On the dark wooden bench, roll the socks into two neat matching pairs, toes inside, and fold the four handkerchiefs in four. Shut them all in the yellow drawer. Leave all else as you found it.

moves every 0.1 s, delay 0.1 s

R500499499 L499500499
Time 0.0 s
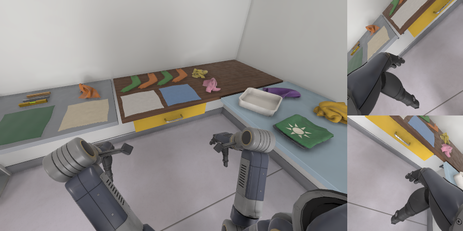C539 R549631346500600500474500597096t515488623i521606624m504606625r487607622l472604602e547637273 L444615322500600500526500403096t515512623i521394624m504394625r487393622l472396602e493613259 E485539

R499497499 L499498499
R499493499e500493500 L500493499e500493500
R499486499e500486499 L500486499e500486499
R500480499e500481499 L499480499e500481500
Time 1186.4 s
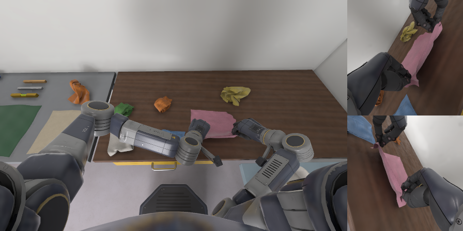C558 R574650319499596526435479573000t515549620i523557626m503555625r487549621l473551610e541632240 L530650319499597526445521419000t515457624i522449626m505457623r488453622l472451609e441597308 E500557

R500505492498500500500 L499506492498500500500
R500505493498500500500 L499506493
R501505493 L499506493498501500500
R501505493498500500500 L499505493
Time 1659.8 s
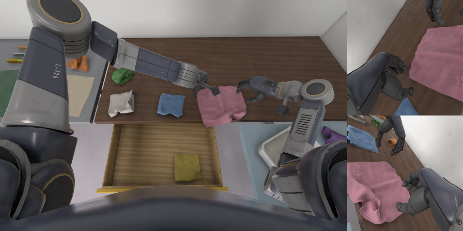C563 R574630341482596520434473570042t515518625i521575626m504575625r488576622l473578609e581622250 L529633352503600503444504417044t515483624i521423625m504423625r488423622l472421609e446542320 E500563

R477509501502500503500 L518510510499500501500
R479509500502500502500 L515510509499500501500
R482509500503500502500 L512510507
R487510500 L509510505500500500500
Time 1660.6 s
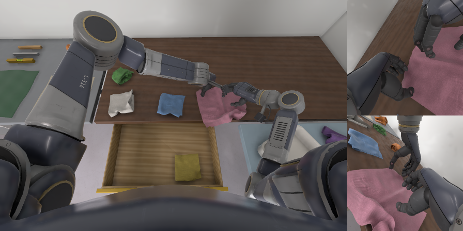C563 R563639342477594525435466568042t515518625i521575626m504575625r488576622l473578609e569626247 L538643357501600500444500417044t515483624i521423625m504423625r488423622l472421609e457551320 E500563

R499509499 L499508499e500510501
R499509499 L499507499e498513500
R499509499 L498507499
R499508499 L498505500
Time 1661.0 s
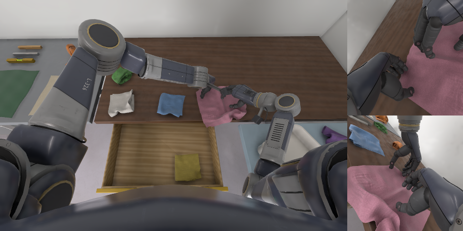C563 R563643342477594525435466568042t515518625i521575626m504575625r488576622l473578609e567627246 L538646357501600500444500417044t515483624i521423625m504423625r488423622l472421609e456555320 E500563

L499503499
hold
R500499499
hold
hold
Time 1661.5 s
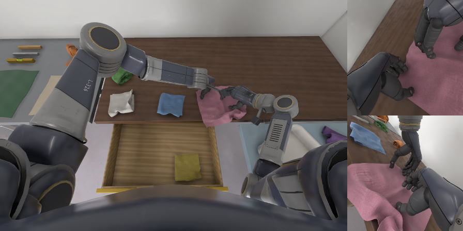C563 R563644342477594525435466568042t515518625i521575626m504575625r488576622l473578609e567627246 L538647357501600500444501417044t515483624i521423625m504423625r488423622l472421609e456556320 E500563

L499500499
hold
L499500499
L499500499
hold
L499500499
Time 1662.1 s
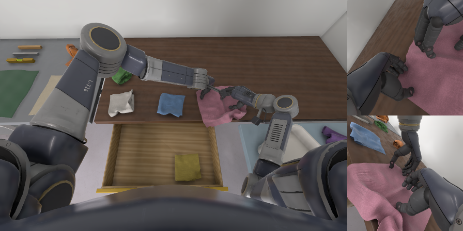C563 R563644342477594525435466568042t515518625i521575626m504575625r488576622l473578609e567627246 L538648357501600500444501417044t515483624i521423625m504423625r488423622l472421609e456556320 E500563

hold
L499500499
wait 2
R500499498
R501499497 L499500499
R501499496 L499501499
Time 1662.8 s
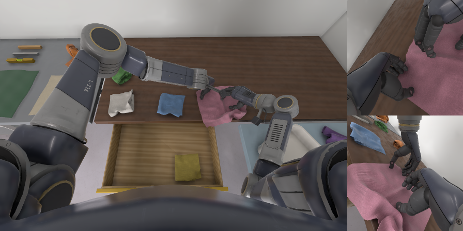C563 R564644342477594525435466568042t515518625i521575626m504575625r488576622l473578609e566627246 L538648357501600500444501417044t515483624i521423625m504423625r488423622l472421609e456556320 E500563

R502500496 Lm500501500
R502500496
R502500496
R502499496
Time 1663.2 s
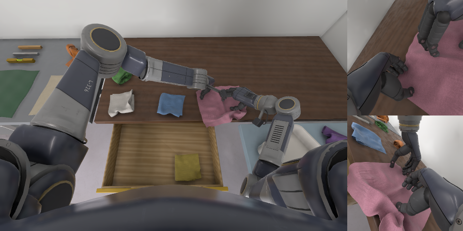C563 R565645340477594525436466568042t515518625i521575626m504575625r488576622l473578609e566627246 L538648357501600500444501417044t515483624i521424625m504424625r488423622l472421609e456557321 E500563

R503499495
R503499495
R503499495
R504500494
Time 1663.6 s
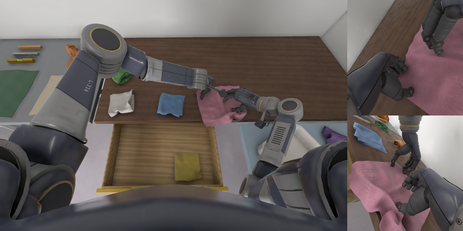C563 R566644339477594525435466568042t515518625i521575626m504575625r488576622l473578609e565627245 L538648357501600500444501417044t515483624i521424625m504424625r488423622l472421609e456557320 E500563

R504500494 Lt500500501
R504499493
R504499493
R505500493 Lm500499500
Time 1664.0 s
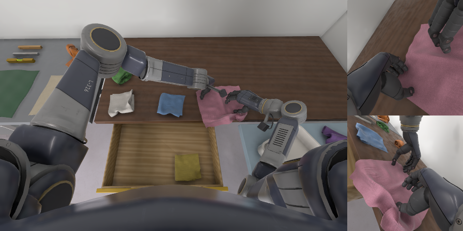C563 R569645336477594525436466568042t515518625i521575626m504575625r488576622l473578609e564628245 L538648357501600500444500417043t515482625i521424625m504424625r488423622l472421609e456556321 E500563

R505500492
R505499492 L499500499
R506499492
R506499492500500501500 Lt500501499
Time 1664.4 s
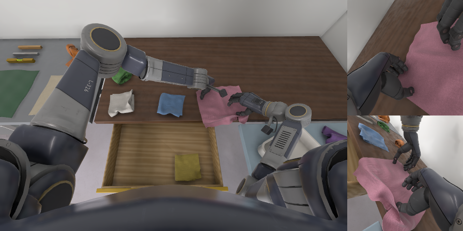C563 R571645333477594525435466568042t515518625i521575626m504575625r488576622l473578609e562628244 L538648357501600500444500417044t515482625i521424625m504423625r488423622l472421609e456556321 E500563

R506499492
R506500491
R505500491
R505499491
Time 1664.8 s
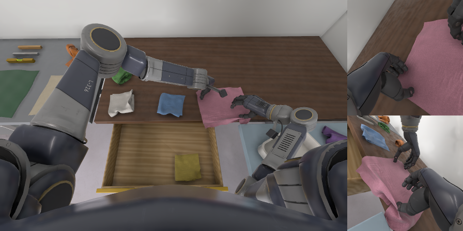C563 R574645329476594525436465568041t515519625i521575626m504575625r488576622l473578609e561628243 L538648357501600500444501417045t515483624i521424625m504423625r488423622l472421609e456556320 E500563

R506499491t499499500 L499500499
R506499492 Lm500501500
R504500492t499498500
R504500493t500499500 Lt500499500
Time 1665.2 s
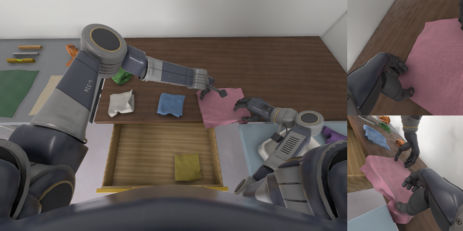C563 R577645326476594525436465568041t515519625i521575626m504575625r488576622l473578609e561628243 L538648357501600500444501417044t515483624i521424625m504424625r488423622l472421609e456557320 E500563

R505499493
R505499493
R504499494
R503499494 Lt500500501
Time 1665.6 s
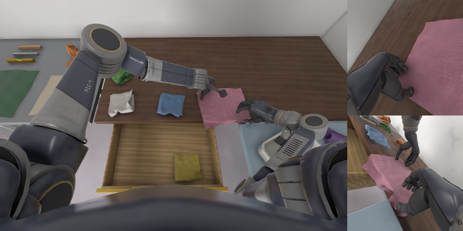C563 R579645323476594525436465568042t515518625i521575626m504575625r488576622l473578609e561628243 L538648357501600500444501417044t515483624i521424625m504424625r488423622l472421609e456557320 E500563

R503499494
R503499495
R502500495 L499501500
R502500495 Lm500499500
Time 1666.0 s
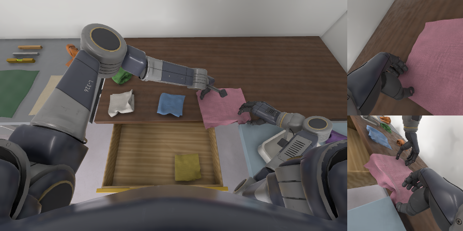C563 R581645321476594525436465568042t515518625i521575626m504575625r488576622l473578609e560628243 L538648357501600500444500417044t515483625i521424625m504424625r488423622l472421609e456557321 E500563

R502499496 L499500499
R502499496
R502499496
R501499496 Lt501500499
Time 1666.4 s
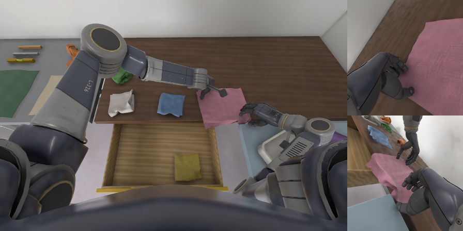C563 R582645320476594525436465568042t515518625i521575626m504575625r488576622l473578609e560628243 L538648357500600500444500417044t515483625i521424625m504423625r488423622l472421609e456556321 E500563

R501499497
hold
L499500499
R499500499 L499501499
Lt499500500
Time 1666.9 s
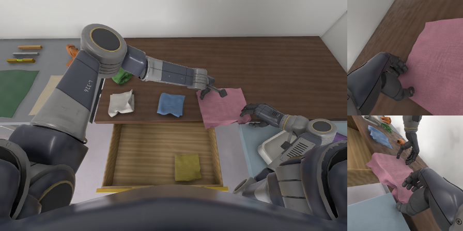C563 R582645319476594525436465568042t515518625i521575626m504575625r488576622l473578609e560628243 L538648357501600500444501417044t515483624i521424625m504424625r488423622l472421609e456557320 E500563

R499499499 L499500499
R499495500500500499500 L499496499500499500500
R499492500499501498500 L499491498
R499490501499503498500 L499487498500498500500
R498488502499503499500 L499485497
